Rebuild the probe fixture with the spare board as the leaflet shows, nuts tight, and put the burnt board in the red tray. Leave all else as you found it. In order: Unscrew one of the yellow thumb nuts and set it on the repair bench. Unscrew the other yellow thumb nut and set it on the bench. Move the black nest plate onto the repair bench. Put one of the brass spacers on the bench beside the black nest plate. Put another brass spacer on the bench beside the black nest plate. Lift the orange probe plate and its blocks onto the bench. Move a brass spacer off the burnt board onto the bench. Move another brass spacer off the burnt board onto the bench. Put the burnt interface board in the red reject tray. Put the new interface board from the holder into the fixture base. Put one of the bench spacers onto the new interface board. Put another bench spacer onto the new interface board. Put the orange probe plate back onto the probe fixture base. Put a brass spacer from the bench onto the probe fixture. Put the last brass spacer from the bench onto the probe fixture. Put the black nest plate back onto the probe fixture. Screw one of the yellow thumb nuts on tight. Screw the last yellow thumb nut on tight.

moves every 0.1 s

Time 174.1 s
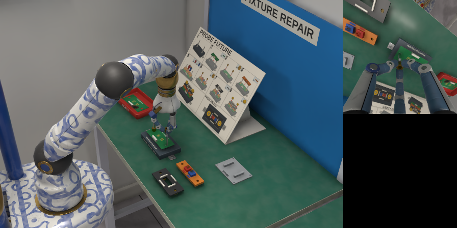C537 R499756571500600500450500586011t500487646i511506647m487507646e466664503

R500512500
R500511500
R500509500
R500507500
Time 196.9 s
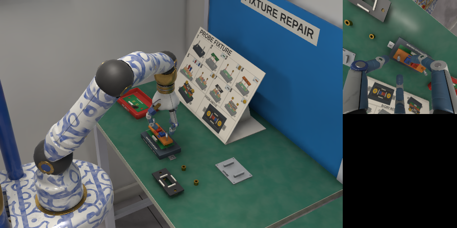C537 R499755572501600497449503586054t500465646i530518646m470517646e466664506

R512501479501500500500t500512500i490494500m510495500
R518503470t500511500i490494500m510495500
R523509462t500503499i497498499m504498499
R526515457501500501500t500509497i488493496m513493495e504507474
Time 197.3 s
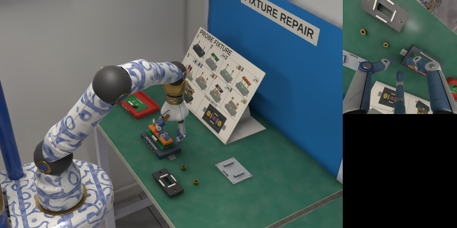C537 R507758559501600498449502586032t500476646i521512646m479512646e465664498

R527517455501501501500t500502500i498499500m502499500e506510472
R527517454t500507498i492495497m508495497e506511474
R526516457t500498502i503502502m497502502
R524516461501500500500t500504499i495497498m505497498
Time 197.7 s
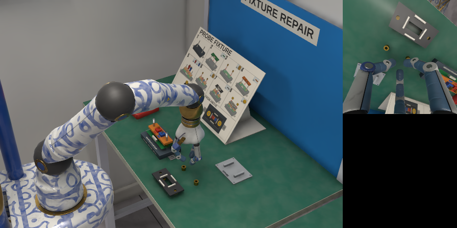C537 R519765539500600499450500586021t500481645i516509645m484509645e468669487

R518518469t500496502i504502503m496502503
R513518478m497502502
R507516489i504502502
R503513496
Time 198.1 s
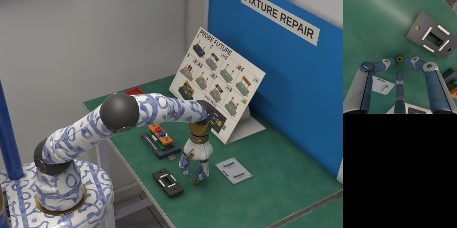C537 R524772531499600500449500586026t500478647i518510647m482510647e471673481

R500508499
hold
hold
hold
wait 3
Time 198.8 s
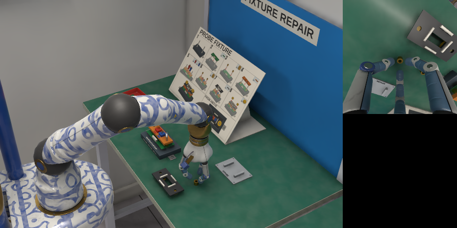C537 R524774531500600500450500586027t500478647i519511647m482511647e472674482

R500505500
R499511500
R499514500
R499513500
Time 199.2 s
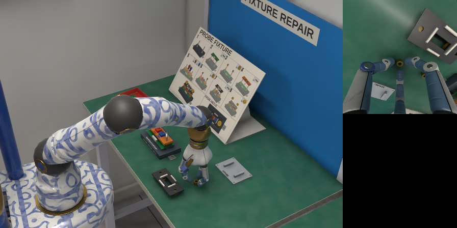C537 R524778531500600500450500586028t500478647i519511647m482511647e473675482

R500507500
R500502500
hold
hold
Rt500503500i498499500m502498500
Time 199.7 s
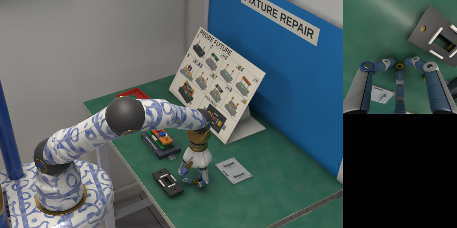C537 R524780531500600500449500586027t500478647i519511647m482511647e474676482

Rt500505500i496498500m504497500
Rt500505500i496498500
Rt500505500i496498500m505497500
Rt500505500i495497500m505498500
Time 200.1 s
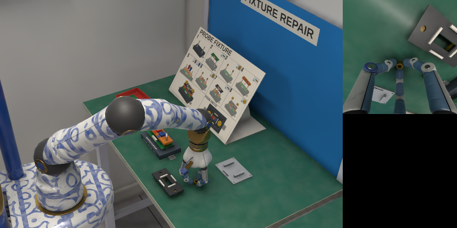C537 R524780531500600500449500586017t500484647i515509647m486508647e474676482

Rt500505500m505498500
Rt500505500i495497500m505497500
Rt500502499i498499499m503498499
Rt500505497i494496496m507496496
Rt500508495i490494493m511494493
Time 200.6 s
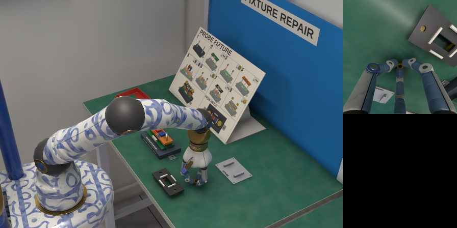C537 R524780531500600500450500586012t500486647i513507647m488507647e474676482

R500499500t500509495i488493493m512493492
R500494500i489494494
R500488500m510494494
R499480501
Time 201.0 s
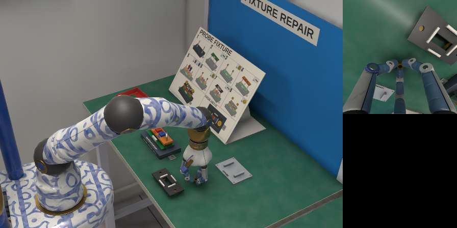C537 R524777531500600500450500586010t500487646i512507646m489506646e473675482

R497474505e490491500
R492476513
R487481522
R481483532
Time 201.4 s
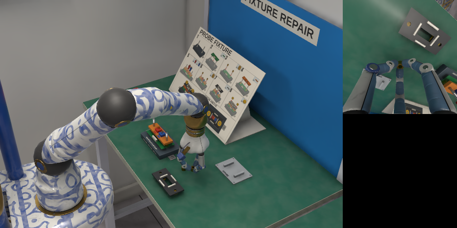C537 R521768535500600500450500586010t500487646i512507646m489506646e469670484

R477483539
R475482543
R474481543e497492521
R474481543
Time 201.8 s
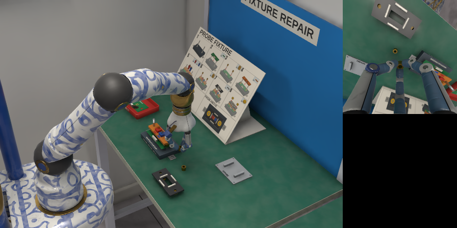C537 R510759555500600500450500586010t500487646i512507646m489506646e466665494

R476483541
R480485534
R484489526
R490496516
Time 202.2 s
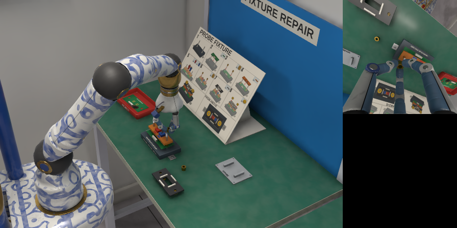C537 R500753570500600500450500586010t500487646i512507646m489506646e465663502

R495501509
hold
hold
hold
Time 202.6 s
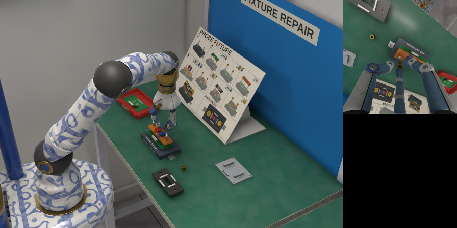C537 R499753572500600500450500586010t500487646i512507646m489506646e465663503

R500500500i489494494m511495494
hold
hold
R500505499
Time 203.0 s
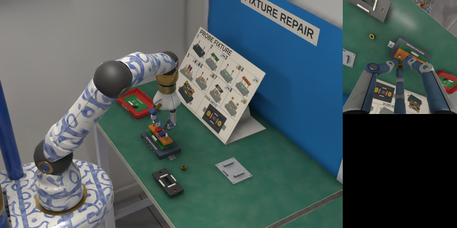C537 R499753572500600500450500586010t500487646i512507646m489506646e465663503

R501510500
R501512500
R500512500
R499512500
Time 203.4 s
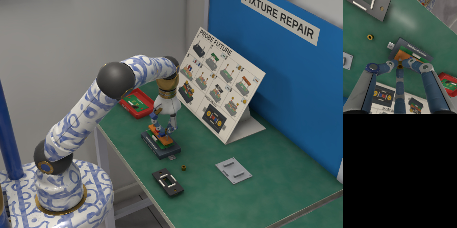C537 R499758572500600500450500586010t500487646i512507646m489506646e467665504

R500511500
R500509500
R500507500
hold
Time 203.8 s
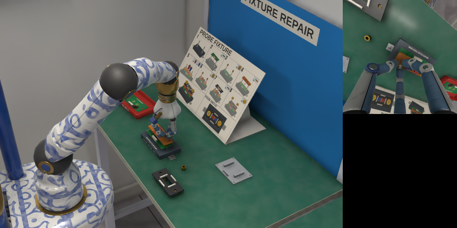C537 R499763572500600500450500586010t500487646i512507646m489506646e469666505

hold
hold
hold
hold
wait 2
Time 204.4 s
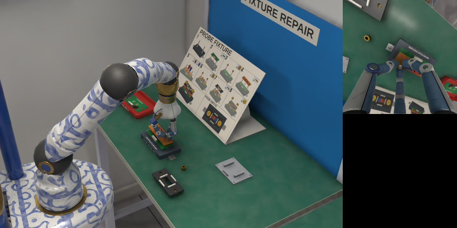C537 R499763572500600500450500586010t500487646i512507646m489506646e469666505

R500504500
R500508500e505505500
R500509500e506505500
R500507500e504503500
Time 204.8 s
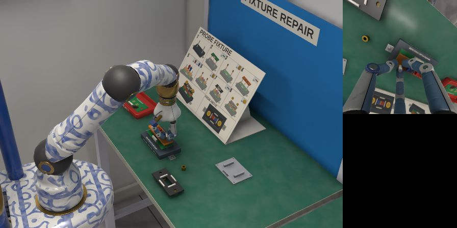C537 R499766572500600500449500586010t500487646i512507646m489506646e470667505

R499504500
R500501500500501500500
R500500500
hold
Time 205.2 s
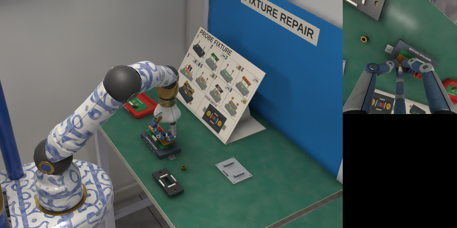C537 R499767572500600500450500587011t500486647i513507647m489507647e471668505

Rt500506498i491496496m508496496
Rt500502499i497498499m503499499
Rt500499500i501500500m499500500
Rt500499500i501501500m499501500
Rt500498500i502501500m499501500
Rt500498500i502501500m498501500
Rt500494500i505503500m494503500
Rt500494500m494504500
Rm495503500
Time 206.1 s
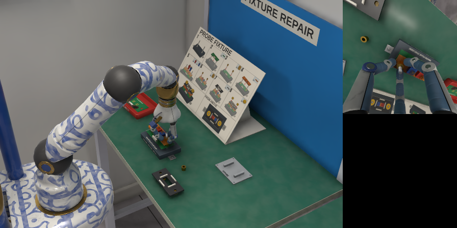C537 R499767572500600500450500587023t500480647i517509647m484509647e471668505

hold
hold
hold
R500498500
R500493500
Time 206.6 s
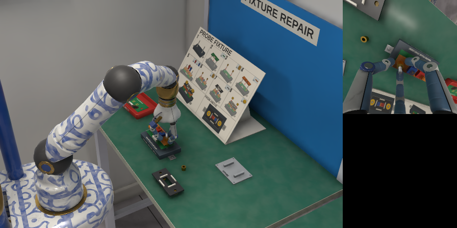C537 R499766572500600500450500587027t500478647i519510647m481511647e471668505

R500488499
R500480499
R501474498500501500500
R506479491500507500500
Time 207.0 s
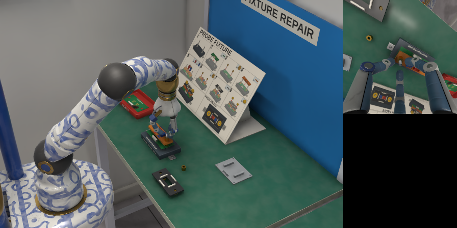C537 R499758571500600500451500587027t500478647i519510647m481511647e467665504

R511489484500515500500
R515502476499525501500
R518513471499534501500
R520522467500541500500e500500494
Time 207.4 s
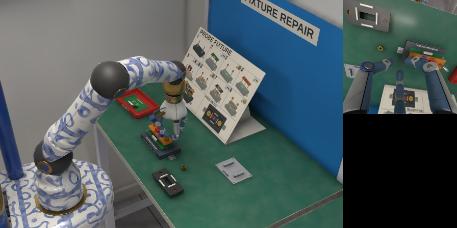C537 R506758562500600500484500599027t500478647i519510647m481511647e463663501

R521526466499544500500e503502494
R517527471499538500500e506505497
R512526479500527499500
R507521488500514499500
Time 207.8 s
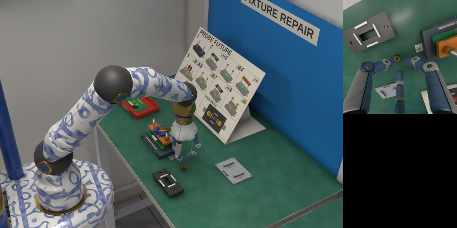C537 R513770550500600500539500592027t500478647i519510647m481511647e466665499

R503514496
R500508500
hold
hold
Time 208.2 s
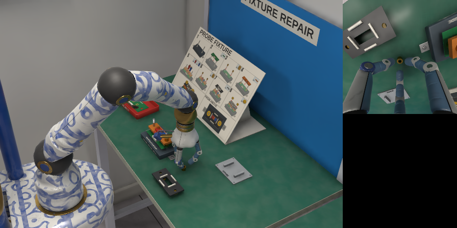C537 R514774549500600500542500591027t500478647i519510647m481511647e468666500

hold
hold
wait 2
R500505499
R500511499
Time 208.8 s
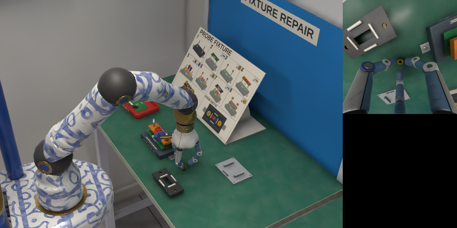C537 R514776548500600500542500591027t500478647i519510647m481511647e468666500

R500514500
R500512501
R500507500
hold
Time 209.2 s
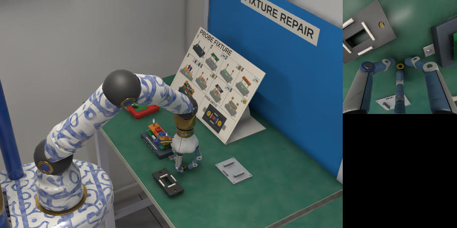C537 R514780548500600500542500591027t500478647i519510647m481511647e471668500

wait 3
Rt500505500i495498500m504497500
hold
Rt500505500i495498500m504497500
Rt500505500i495497500m505498500
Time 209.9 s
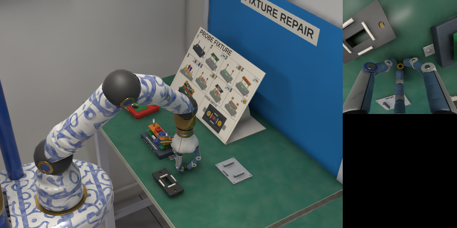C537 R514780548500600500542500591018t500483647i515509647m485508647e471668500

Rt500505500i495497500m505498500
Rt500505500i495497500m505498500
Rt500501499i498499499m501499499
Rt500504498i494496497m505497497
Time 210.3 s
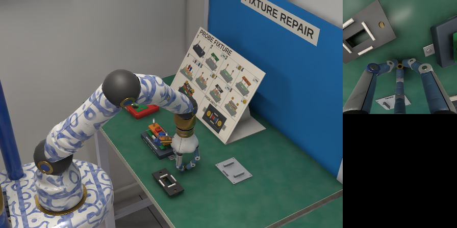C537 R514780548500600500542500591012t500486647i512507648m487508648e471668500

Rt500507496i490494494m509494494
Rt500509496i488493493m512493494
R500497500m511494494
R500491500i490494494
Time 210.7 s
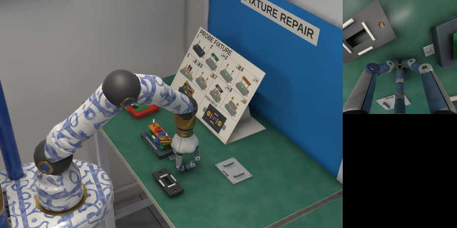C537 R514780548500600500542500591010t500487646i511507647m488507646e470668500

R500481501
R499472501
R496469507
R490471515
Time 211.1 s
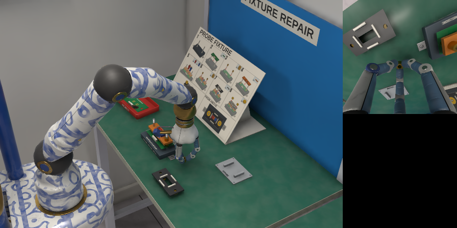C537 R513769550501600500542499591010t500487646i511507647m488507646e464663500

R485473526
R479472535e490492514
R475475543e492494517
R472481546e496497520
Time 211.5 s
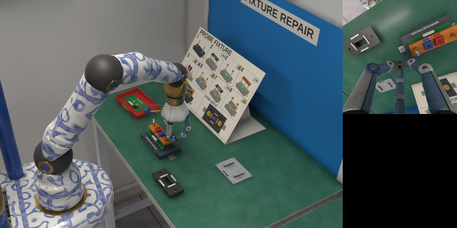C537 R506758562501600500542500591010t500487646i511507647m488507646e459659506

R471486549
R471492549
R474495544
R478496537
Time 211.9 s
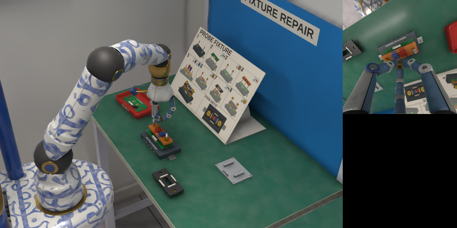C537 R493753583500600500542500591010t500487646i511507647m488507646e459660517

R484499526500500500500
R491503515
R497504506
R499502502
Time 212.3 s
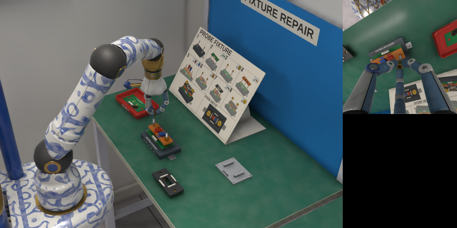C537 R487753593500600500542500591010t500487646i511507647m488507646e460661522

hold
hold
hold
hold
R500504500
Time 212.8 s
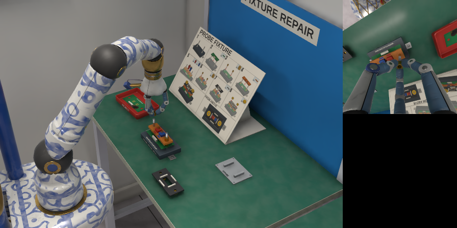C537 R487753593500600500542500591010t500487646i511507647m488507646e460661522

R500509500
R499512500
R499513500
R500512500
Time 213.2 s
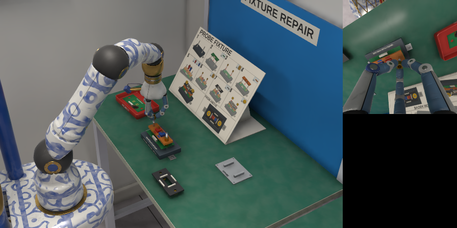C537 R487758593500600500542500591010t500487646i511507647m488507646e462663523

R500511500
R500509500e506505500
R500507499
hold
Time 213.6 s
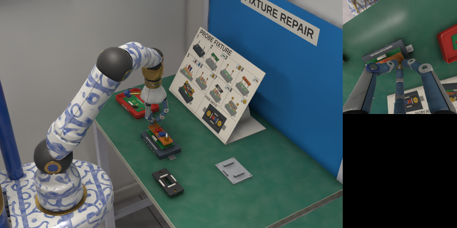C537 R487762593500600500542500591010t500487646i511507646m488507646e464665523

R500501500t500509495i490493494m510493494
hold
hold
hold
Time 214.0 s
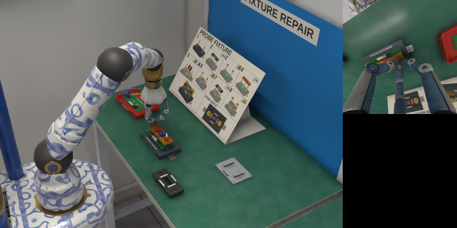C537 R487763593500600500542500591010t500487646i511506646m488506646e464665523

hold
hold
R500504500
R500508500
R500509500
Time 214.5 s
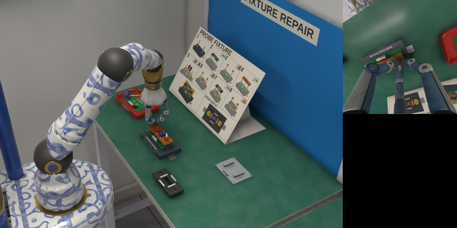C537 R487764593500600500542500591010t500487646i511506646m488506646e465665524

R500507499
R500504500
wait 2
Rt500507497i493495496m507495496
Rt500502499i497498499m503498499
Rt500499500i501500500m499500500
Rt500499500i501501500m499501500
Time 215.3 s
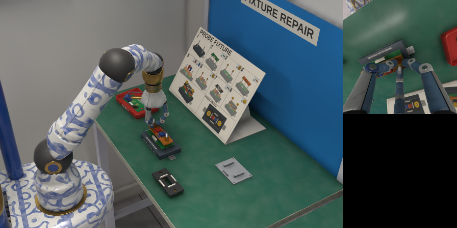C537 R487766593500600500542500591013t500485647i512507647m487507647e465666524

Rt500498500i502501500m498501500
Rt500498500i502501500m498501500
Rt500494500i506503500m495503500
Rt500489500i510506500m491506500
Rt500485500i514508500m487508500
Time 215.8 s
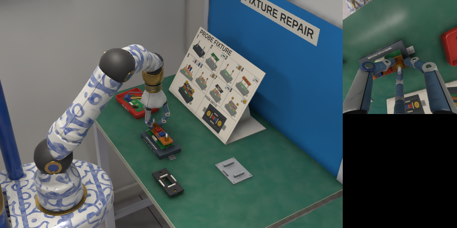C537 R487767593500600500542500591024t500479647i517509647m482510646e465666524

Rt500482500i516510500m484510500
Rt500482500i517510500m483510500
Rt500484500i515509500m485509500
hold
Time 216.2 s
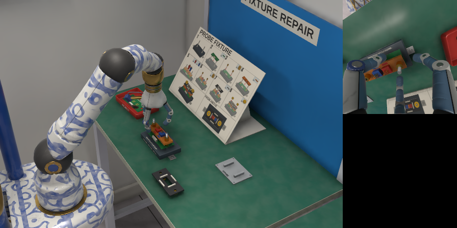C537 R487766593500600500542500591071t500456647i537521647m462522647e465666524

Rm495503500
hold
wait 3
R500498499
R500493499
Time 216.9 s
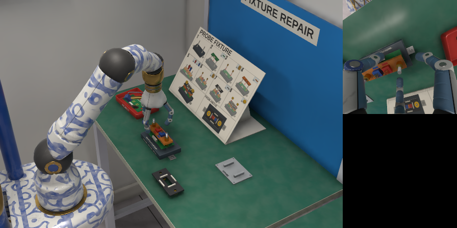C537 R487766593500600500542500591078t500453647i541523647m460523647e465666524

R500487500
R500480499
R501475495
R503479485500496501500
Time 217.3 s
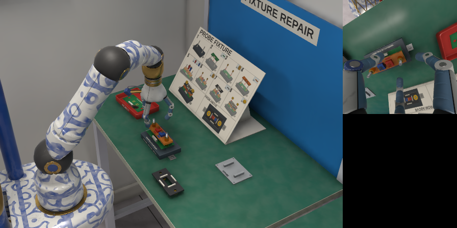C537 R487758592501600500542500591078t500453647i541523647m460523647e462663522

R506488476500491501500
R509495463500486500500
R511498454500482500500e490491469
R512500448500479500500
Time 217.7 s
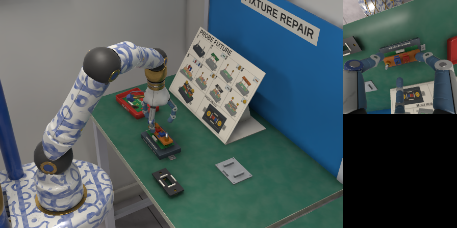C537 R491755577500600501523499597078t500453647i541523647m460523647e457658511

R514502445500478500500
R513505445500477500500
R513508445499477500500
R513511446499478500500e496503469
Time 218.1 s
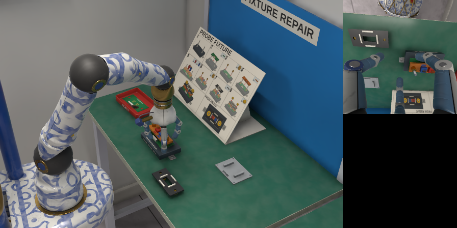C537 R497757553500600501489499599078t500453647i541523647m460523647e451656497

R512514446499478500500
R512515448499478500500
R511514453499480500500
R509516463499484500500
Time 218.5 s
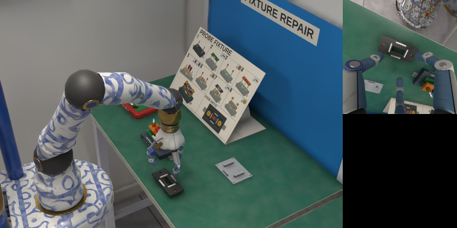C537 R502763530500600501458499591078t500453647i541523647m460523647e451659483

R507517474500489500500
R504516486500495500500
R501514494
R499508499
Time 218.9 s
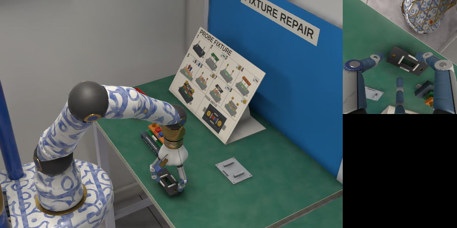C537 R504770523499600501448499586078t500453647i541523647m460523647e454663478

R500502500499500499500
hold
hold
hold
hold
